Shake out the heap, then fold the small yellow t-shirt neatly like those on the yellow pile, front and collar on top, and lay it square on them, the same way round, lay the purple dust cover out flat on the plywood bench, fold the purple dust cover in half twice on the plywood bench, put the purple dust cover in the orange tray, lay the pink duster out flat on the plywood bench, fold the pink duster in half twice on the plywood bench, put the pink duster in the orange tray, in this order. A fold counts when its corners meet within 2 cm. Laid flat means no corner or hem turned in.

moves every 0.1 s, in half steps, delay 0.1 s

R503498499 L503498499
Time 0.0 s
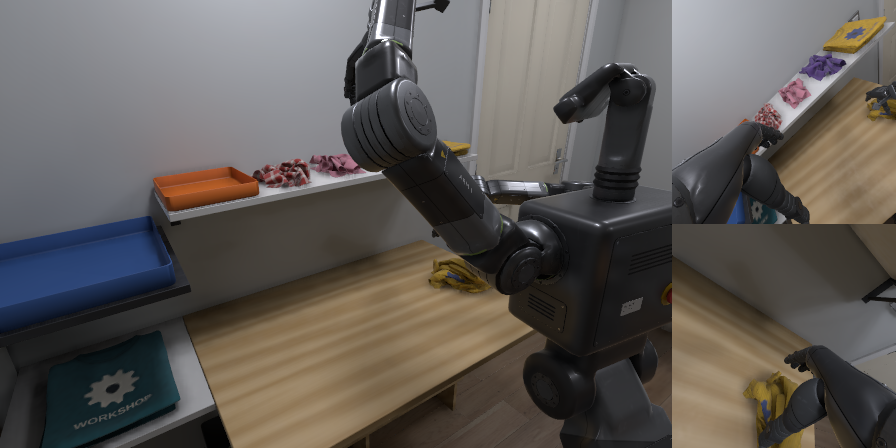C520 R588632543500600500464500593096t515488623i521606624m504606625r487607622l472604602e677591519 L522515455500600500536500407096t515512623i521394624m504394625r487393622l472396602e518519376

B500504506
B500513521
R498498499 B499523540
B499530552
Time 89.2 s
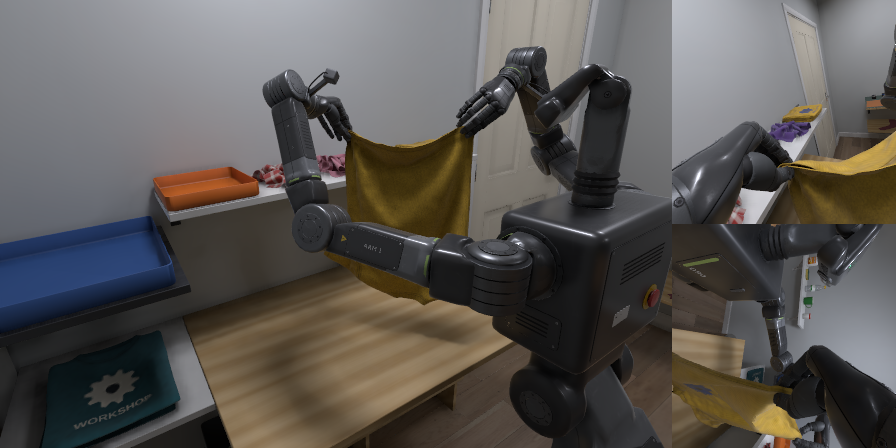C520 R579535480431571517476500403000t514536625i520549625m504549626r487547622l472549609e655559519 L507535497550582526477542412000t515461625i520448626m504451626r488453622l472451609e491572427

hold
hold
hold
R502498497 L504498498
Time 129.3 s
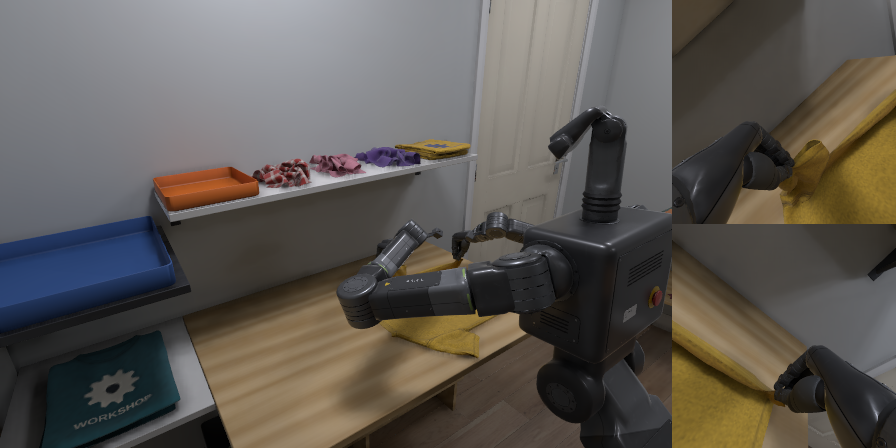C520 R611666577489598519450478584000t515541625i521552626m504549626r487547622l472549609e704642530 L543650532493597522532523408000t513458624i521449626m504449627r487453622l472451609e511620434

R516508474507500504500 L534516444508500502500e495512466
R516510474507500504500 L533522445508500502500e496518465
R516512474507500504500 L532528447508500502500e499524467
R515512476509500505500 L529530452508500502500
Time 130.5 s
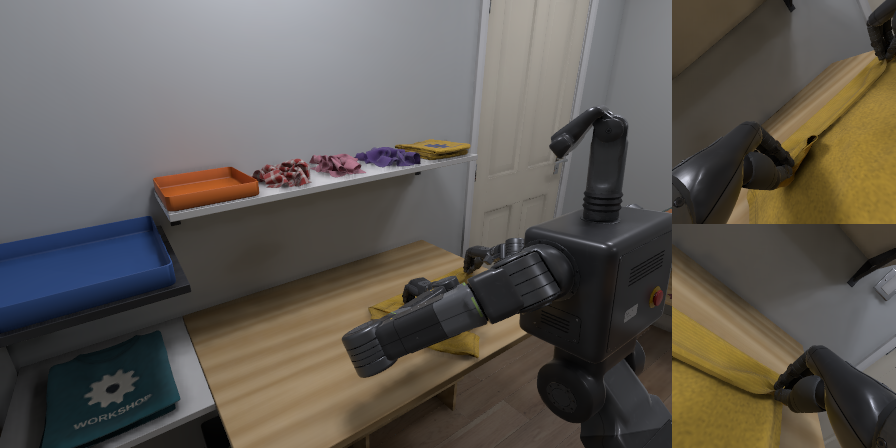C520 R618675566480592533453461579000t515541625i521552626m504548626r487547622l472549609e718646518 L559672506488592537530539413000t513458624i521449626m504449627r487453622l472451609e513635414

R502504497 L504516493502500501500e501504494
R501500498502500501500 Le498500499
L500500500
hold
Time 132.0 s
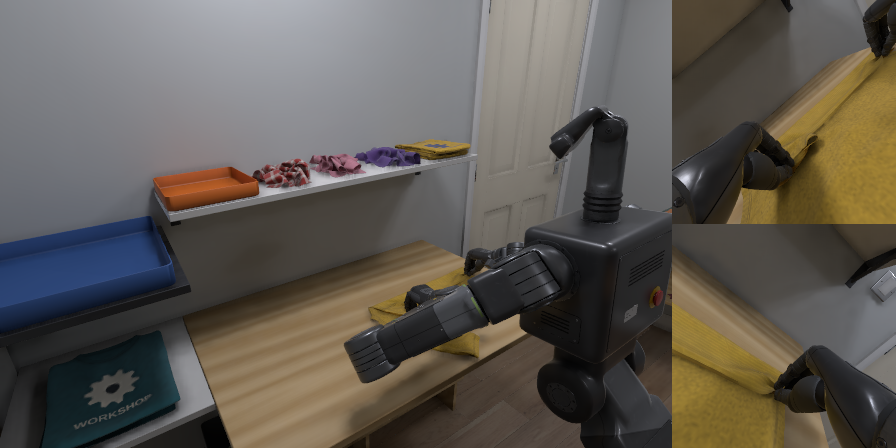C520 R619676565479591535453459578000t515541625i521552626m504548626r487547622l472549609e719647517 L560675505487591538530541414000t513458624i521449626m504449627r487453622l472451609e514638412

R508498486t500489499i500514501m500516499r500515500l499519501 L505500489t502512500i500486501m500487499r499482500l499482501
R510494483t500484500i500517501m500521502r500516500l500516500 L510498480t502517500i499484500m501487499r500481500l500481500
R511492481t500482500i500515499m500514499r501509499 L514496478t502518501i499483500m500487500l501487500
R512492480t500490500i500506498m500507499r500508500l501506499 L515494476t501509500i500492499m500493500l501493499
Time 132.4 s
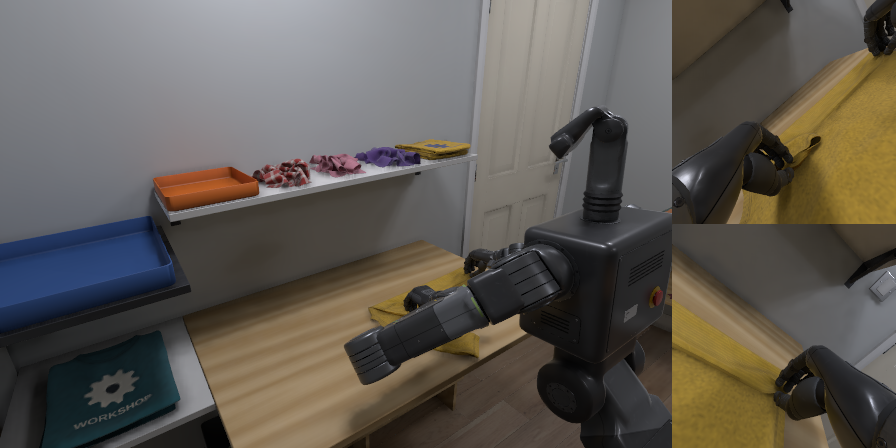C520 R620676563479591535453459578013t515534624i521563627m504562626r487560622l471564610e720647516 L561675503487591538530541414012t515466624i521439626m504438625r487438622l471436610e514638411

R512490480497500498500t500497500i500501499m500501499r500505500 L512492480498500499500t500503500i500498499
R511488481491500495500 L510488483492500498500i500501500
R509482485490500494500 L508486486489500495500
R507480485490500494500 L506482490489500495500
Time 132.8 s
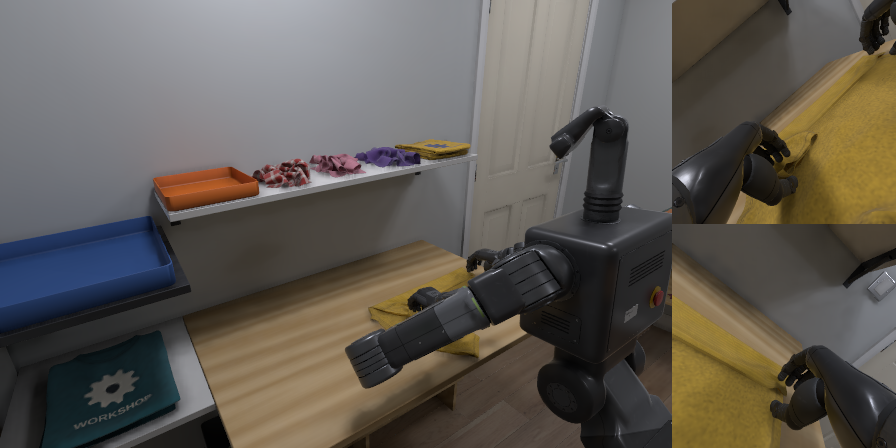C520 R623674559480592533453462579029t515525624i521569625m504569625r487568622l472570609e723646515 L563674498488592537530539413029t515475624i521432625m504431625r487432622l472429609e514638410

R506478487490500494500 L505478491489500495500
R506474487488500493500 L505476491489500495500
R506476490490500494500 L504476493490500496500e491482518
R505480491493498493500 L502482497492502498500
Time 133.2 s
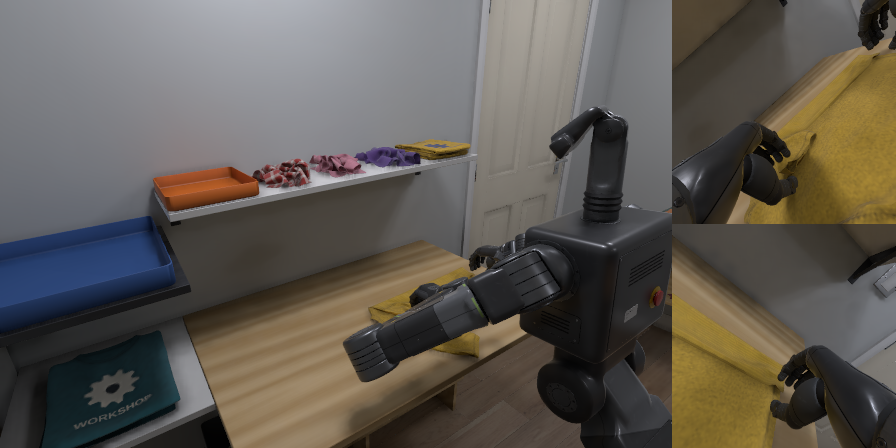C520 R624670556484595526451470582029t515525624i521568625m504569626r487569622l472570609e722643518 L565670496491595529531530410029t515475624i521432626m504431625r487432622l472429609e513636412

R503486495 L501486498494502499500
hold
hold
hold
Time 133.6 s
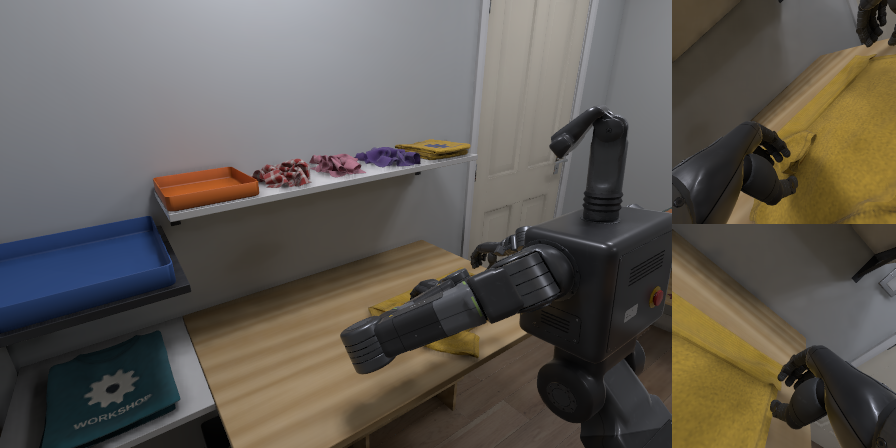C520 R625668555487597522450474583029t515525624i521569625m504569626r487569622l472570609e722641520 L565667495492597525531526409029t515475624i521432626m504431625r487432622l472429609e512634415

R500494500 L500496500e504506498
R500484500e498498492 L500484500e514512488
R500468500e494492482 L500470500e522510479
R499456497e492484479 L501456498502500501500e527498474
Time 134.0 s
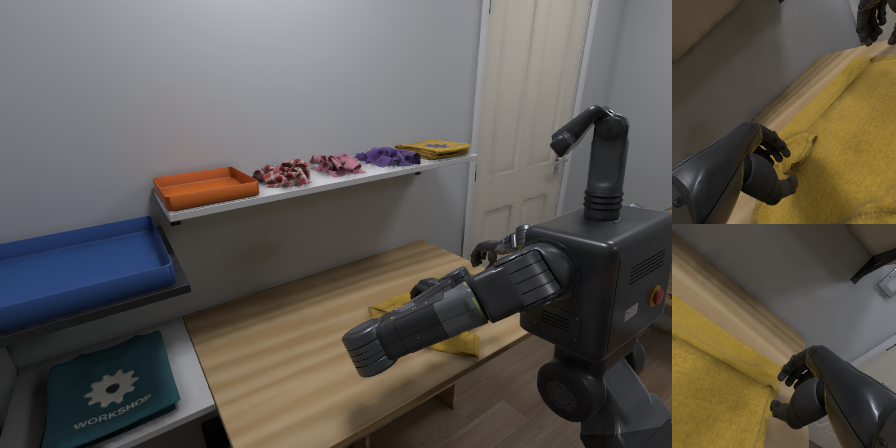C520 R625665555487597522450474583029t515525624i521569625m504569626r487569622l472570609e722641519 L565665496492597525531526409029t515475624i521432626m504431625r487432622l472429609e513635414

R499446497e491478480 L499448497e527490479
R501446498e492474483 L498444499e524484484
R500452500e493472484 L500450500e522480487
R500458500e495470485 L500456500e520476486
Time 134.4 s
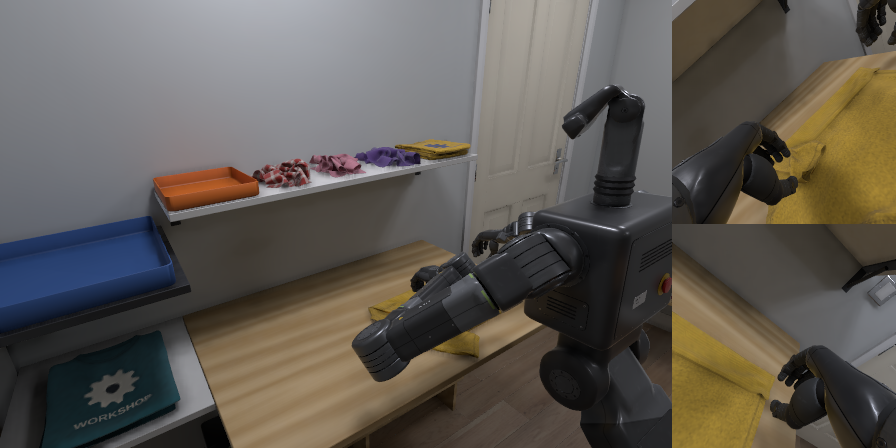C520 R625655555487597522450474582029t515525624i521569625m504569626r487569622l472570609e720637516 L565654495492596525531527409029t515475624i521432626m504431625r487432622l472429609e518633409

R499458502e495470485 L500460500e519476488
R500456500e494470487 L499458502e518474490
R500458500e494468487 L500458500e518474490
R498460499e494468487 L498458499e519474488
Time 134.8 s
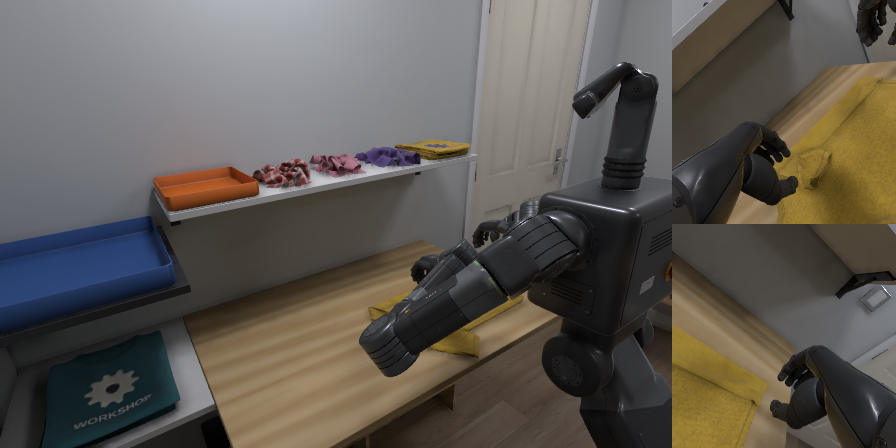C520 R625646555487597522450474582029t515525624i521569625m504569626r487569622l472570609e719631513 L565646496492596525531527409029t515475624i521432626m504431625r487432622l472429609e522628407

R500458500e494468487 L500458500e521476489
R500456500e492470486 L500458500e521478492
R500458500e492472486 L500458500e522478490
R498464499e492474483 L498462499e525482490
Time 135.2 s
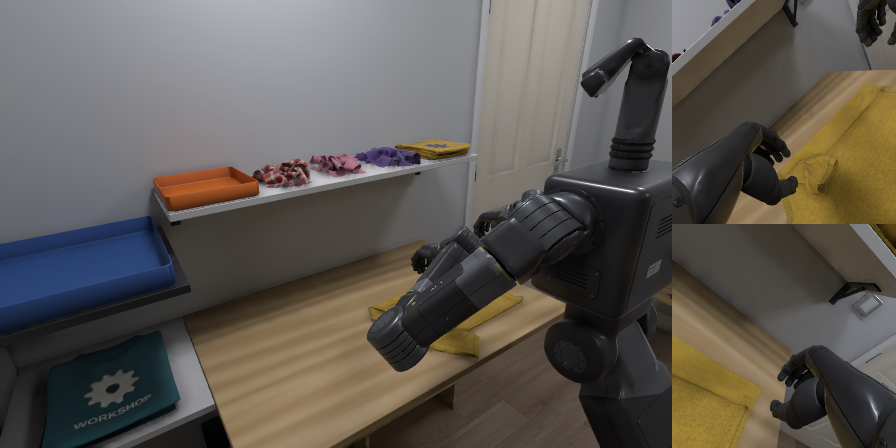C520 R625637555487597522450474582029t515525624i521569625m504569626r487569622l472570609e717624510 L565637496492596525531527409029t515475624i521432626m504431625r487432622l472429609e526623405

R498470499e491478480 L500470500e530486485
R500480500e491490480 L500482500e530498485
Re492502486 Le522508490
hold
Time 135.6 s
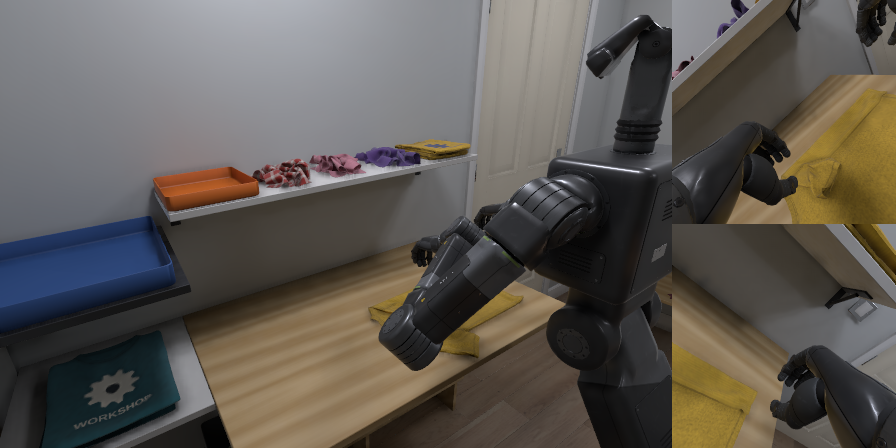C520 R625633555487597522450474583029t515525624i521569625m504569626r487569622l472570609e716620507 L565632496492596525531527409029t515475624i521432626m504431625r487432622l472429609e532620402

hold
hold
hold
R508506486497500498500t500501500m500499500r500499500l500499500 L509506485497500498500i500501500l500501500
R518518471495500497500i500499500 L519518469492498498500t500499500m500501500
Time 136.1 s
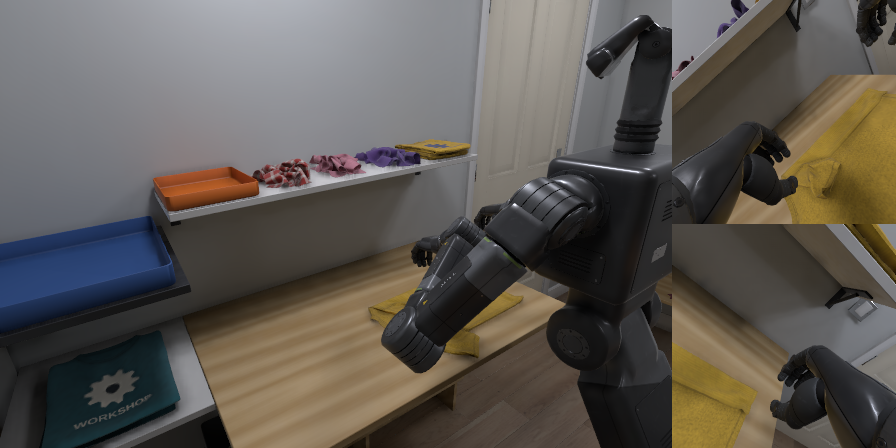C520 R625633555487597522450474583029t515525624i521569625m504569626r487569622l472570609e715621506 L565633496492596525531527409029t515475624i521432626m504431625r487432622l472429609e533622401

R527532456491498495500 L529530452490498496500
R531540449490498494500 L533540445489500495500
R533546445488498493500 L535548442486500496500t500499500
R531550446488498493500 L533552445486500496500
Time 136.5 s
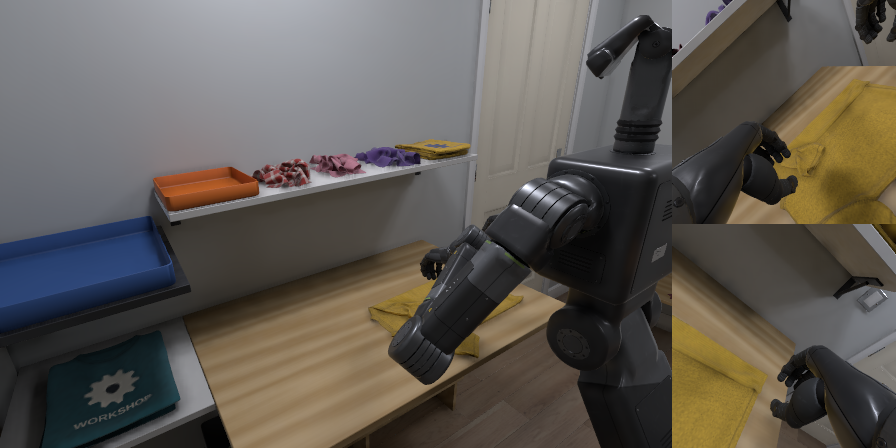C520 R631640545490598516448482583027t515526624i521568625m504568626r487568622l472570609e721621501 L571640486494598518532519407027t515474624i521433626m504432625r487432622l472430609e535624396

R527552451488498493500 L533552450486500496500
R525556455488496493500 L531556453484500495500
R525558459488496493500 L527558456486500496500
R527562460488498493500 L525560459487500494500e511500467
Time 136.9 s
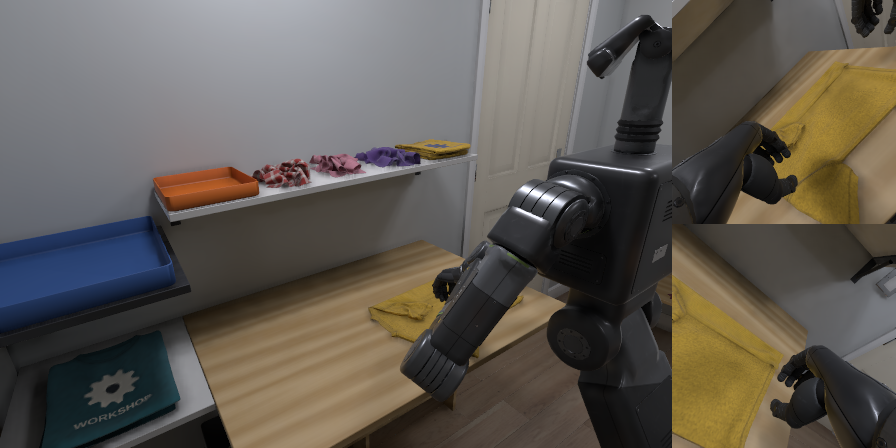C520 R637651535495600508446491583027t515526624i521568625m504568626r487568622l472570609e728621494 L578651475497600508533509406026t515474624i521433626m504432625r487432622l472430609e540626388

R523562462488498493500 L524562461489498495500e509498470
R520564463490498494500 L522564464489498495500e512500472
R518566467 L518568467492498498500
R516568470e518500467 L516568470498496499500
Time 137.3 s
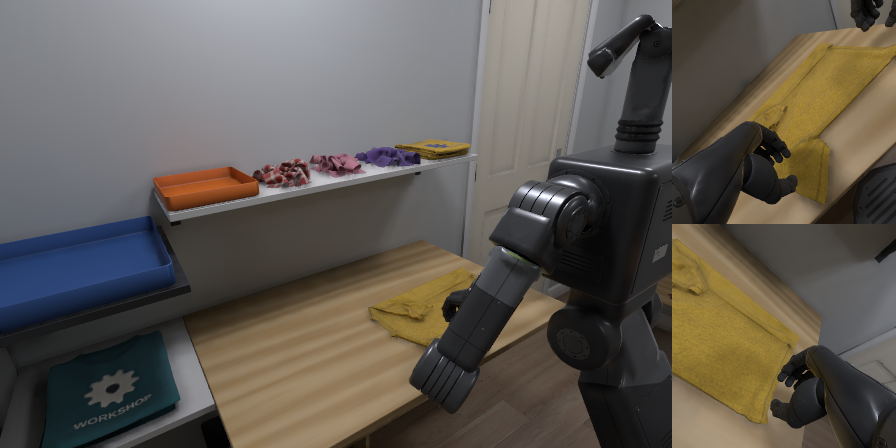C520 R642664527499600500444500583027t515526624i521568625m504568626r487568622l472570609e732620488 L583664467500600500534500406026t515474624i521433626m504432625r487432622l472430609e542626382

R512558477 L515558476500496500500
R509540485 L508540486500496500500
R504520493 L503520495
R500508500
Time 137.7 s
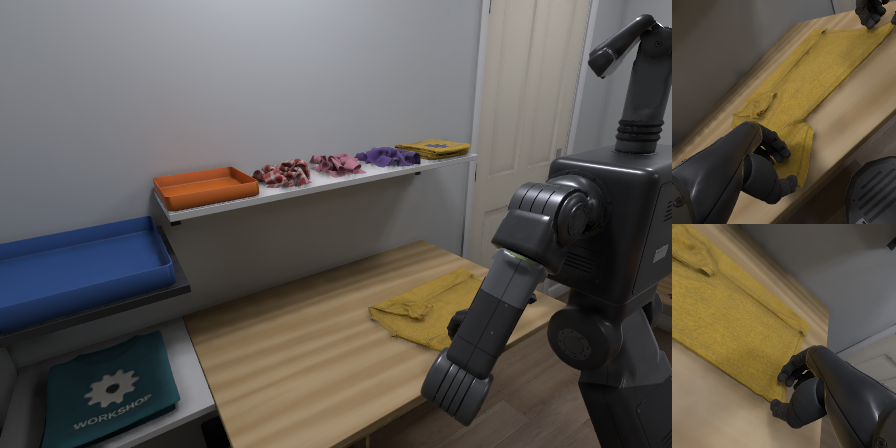C520 R645675522499600500444500583027t515526624i521568625m504568626r487568622l472570609e735620483 L586675462500600500536500407026t515474624i521433626m504432625r487432622l472430609e546626376

hold
hold
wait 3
R498498503 L498500503
hold
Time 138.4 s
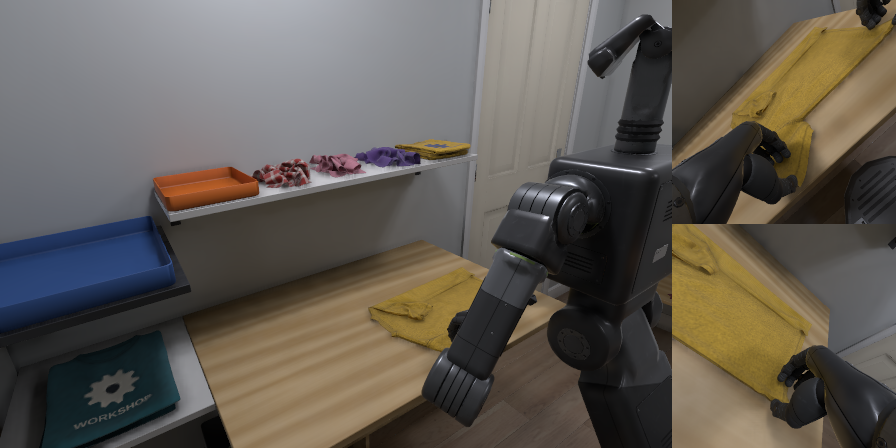C520 R645675522499600500444500583027t515526624i521568625m504568626r487568622l472570609e735620482 L586675462500600500536500407026t515474624i521433626m504432625r487432622l472430609e546626376

hold
hold
L499500502
R497508501 L499508502
R499516502 L497516501
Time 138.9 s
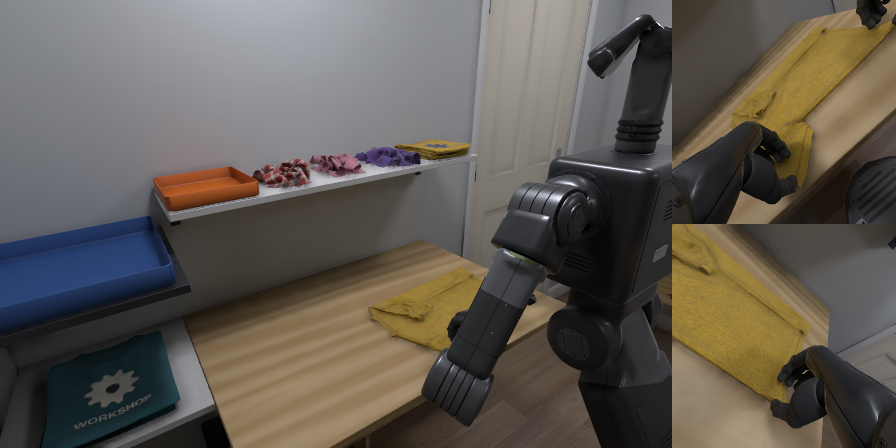C520 R644675523499600500444500583027t515526624i521568625m504568626r487568622l472570609e735620482 L586675462500600500536500407026t515474624i521433626m504432625r487432622l472430609e546626376

R500520500 L498518499
R500518500 L500516500
R497514501 L499514502
R497508501
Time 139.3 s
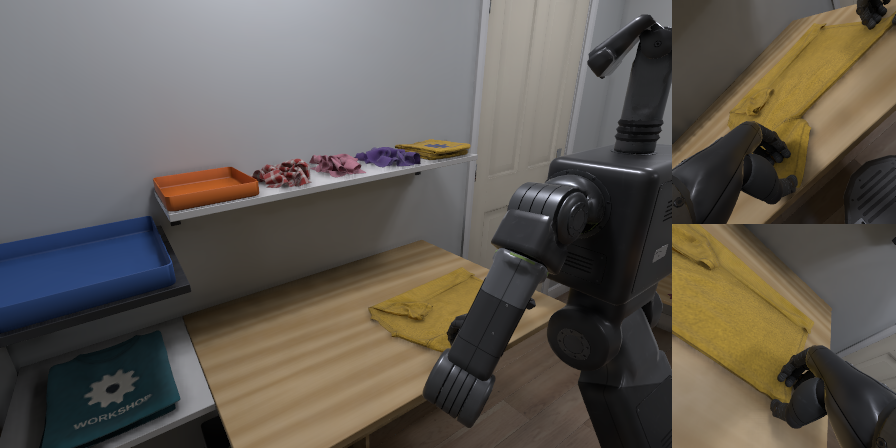C520 R645679523499600500444500583027t515526624i521568625m504568626r487568622l472570609e734621481 L586679462500600500537500407026t515474624i521433626m504432625r487432622l472430609e547626376

L499508502
R500506500 L499506502
L497504501
Rt500502500i500498500m500498500r500498500l500498500 L497504501t501498500i500502500m500502500r500503500l500503500
R497506501t500504499i500499500m501500500r500495500l500495500 L498504503t501496500m500501500r500507500l500507500
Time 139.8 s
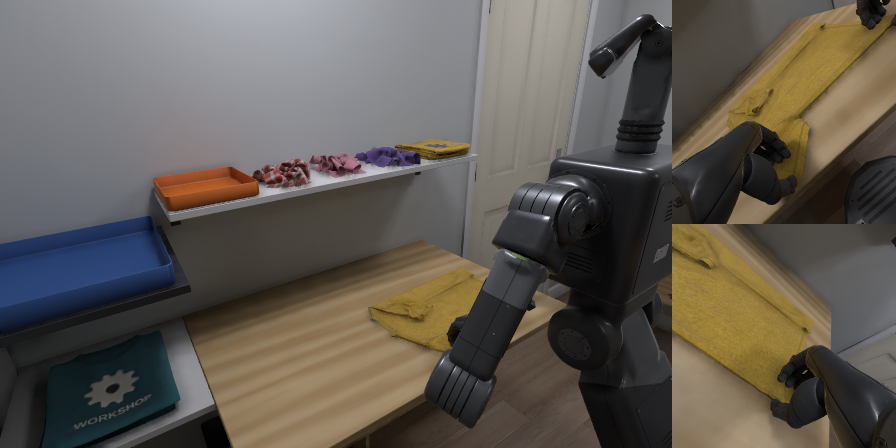C520 R644679523499600501444499583026t515526624i521567625m504566625r487568622l472570609e734622481 L586679462500600500537500407026t514474624i521433625m504433625r487432622l472430609e547626376

R496506502t501511497i500496499m500498499r500495500l500495500 L497504505t501489497i500506498m500503499
R496504502t501516495i500493498m500497499r500496500l500496500 L496504507t502483495i500509497m500504498r500505500l500505500
R497504505t501514496 L496502507t501484496i500508498m500504499
R496504507i500495499m500498500r500498500 L496502507t501491498
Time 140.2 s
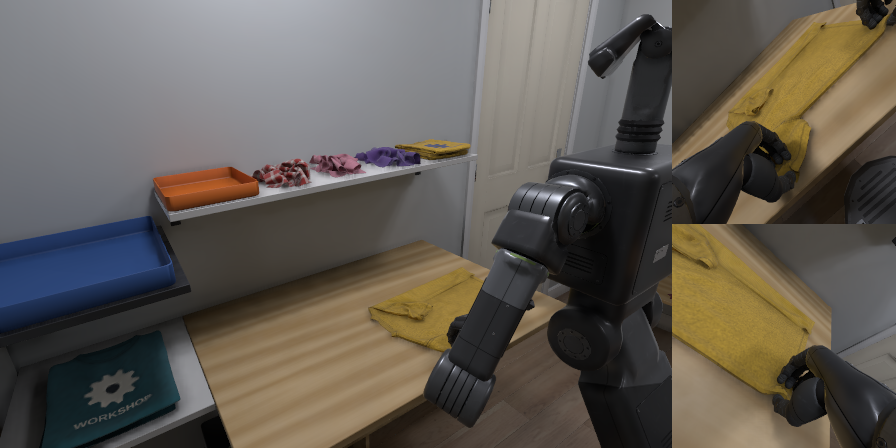C520 R644680523499600501444499583013t516536622i521563624m504564624r487563622l472565609e733622481 L585679463500600500537500407012t516465622i521439624m504436624r487438622l472436609e547627376

R495504509m500498500l500498500 L495502509t500496499i500503500m500502500r500502500l501502500
R495504509t501503500i500497500r500498500 L494502510t500496499i500504499m500503500r500503500l501503500
R495504509m500499501l500498500 L495502511i500504499
R496504507t501504499i500497500m500499501r500498500l500498500 L496504507r500502500l500502500
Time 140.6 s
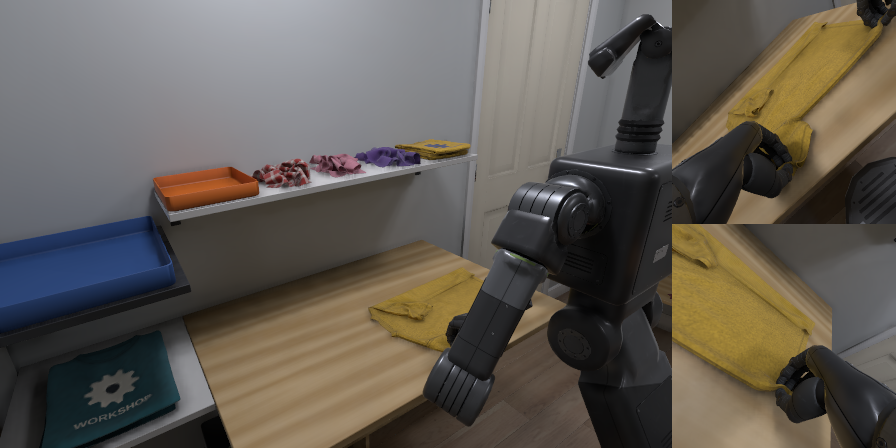C520 R643680525499600500444499583002t516542620i521558623m504560623r487560622l472562609e732623482 L585680464500600500536500407001t516458621i521443623m504440623r487441622l473439609e547627377

Rt501505498m500498500r500498500l500498500 Lt501494498i500505499m500501500r500502500l500502500
Rt501506498i500497499r500497500l500498500 Lm500501500
Ri500497499m500499500l500498500 Ll500502500
Lt501493498i499505499m500501500r500501500
Ri500496499m500498500 Lr500502500
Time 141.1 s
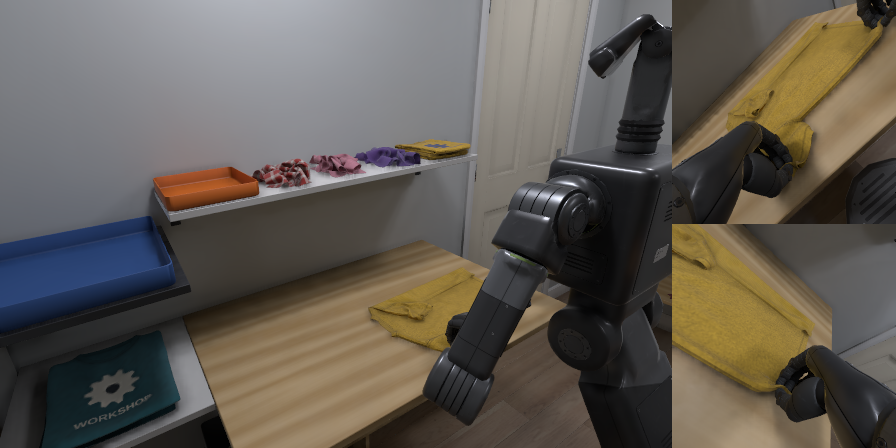C520 R642680525499600500444499583000t516542621i521557623m504558623r487557622l472559609e732623482 L585680465500600500536500407000t516458621i521444624m504443623r487444622l473442609e547627378

Lm500501500l500501500
Rt501507498r500499500l500499500 Lt501492497i500506498m500502500l500501500
hold
Ri499495499 Lt501491497r500501500l500501500
Rm500498500
R500502500r500499500l500499500 L497502501
R502498501t501508497 L497494501i499507498m500501500l500501500
R501492503t501509497i500494498m500498499r500499500 L496486502
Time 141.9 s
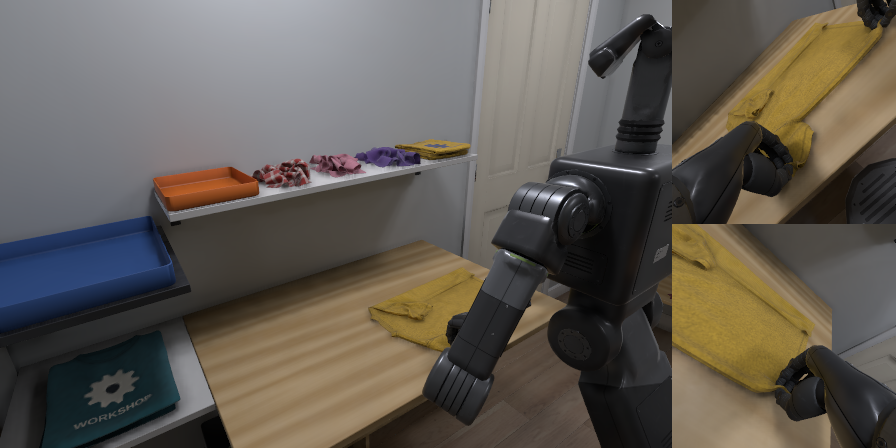C520 R642679525499600500444499583000t516542621i521557624m504557624r487556622l472558609e732623482 L585679465500600500536500407000t516458622i521444624m504444623r487446622l473444609e547627378

R501484503r500499500l501499500 L495476504t501491497r500501500
R498478503 L495470504m500501500l500501500
R498480503499500497500m500498500r500499500l500499500 L494468506498500499500m500502500
R497482505498500496500 L493470507496500500500t501490496i500508497r500501500
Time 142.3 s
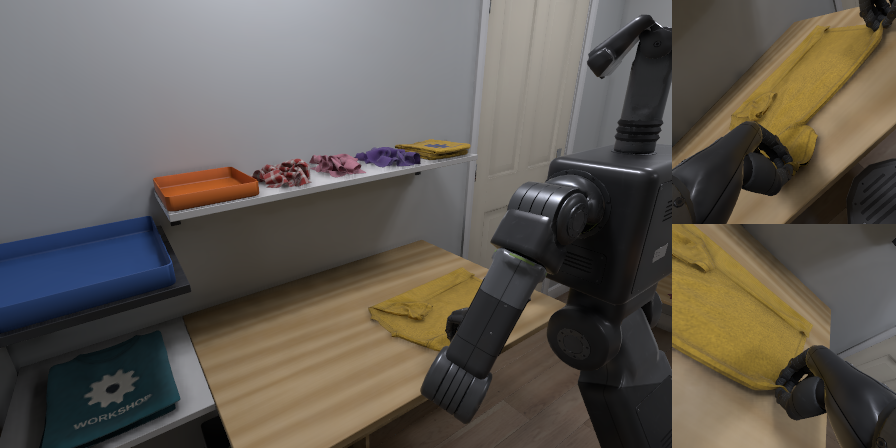C520 R643677525499600500444500583000t516543622i521557624m504556624r487554622l473557609e732622483 L584675466500600500536500407000t515457622i521444625m504445624r487447622l472445609e546627378

R495484504495500497500i499493498l500499500 L494472510i500509497l500501500
R496486507495500497500t501509497 L494472513494502499500
R495488509495500497500m500498499r500499500 L491472515
R495492509495500497500i500492497l500499500 L491476515497500498500r500501500
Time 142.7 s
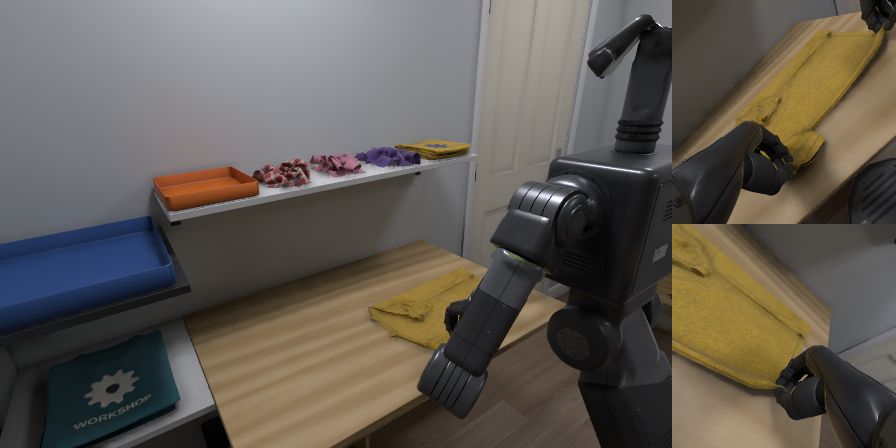C520 R642674526502600498444503583000t516543622i520557625m504556624r487554622l473556609e731622486 L583670467501600497536497407000t515457622i521444625m504446624r487448622l472446609e545627381

R494494506t501510496m501497499 L493482512497500498500m500502499
R495496504 L496490507
R499498502499500497500
R499500502
